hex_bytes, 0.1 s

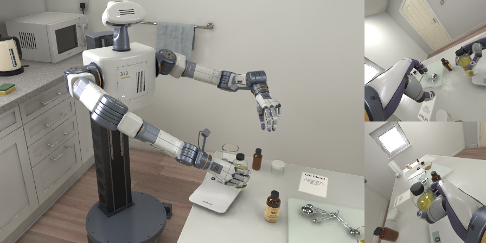R 241 725 1082, 77 42 48, 53 0 -85, 46, tips 14 15 124, 21 73 125, 4 78 125, -12 80 122, -26 74 109. L 346 602 1201, 13 92 -38, -16 40 90, 60, tips 15 -9 124, 23 -84 125, 6 -85 125, -10 -40 66, -22 -39 60. Base. Camera 844, 1 44 90, 100 -2 0

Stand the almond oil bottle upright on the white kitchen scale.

7A47C8731800800800AC88008008008008008008008008008008008008008008007B184679C8777CF75E5E0800800800800800800800800800800800800800800800800800800
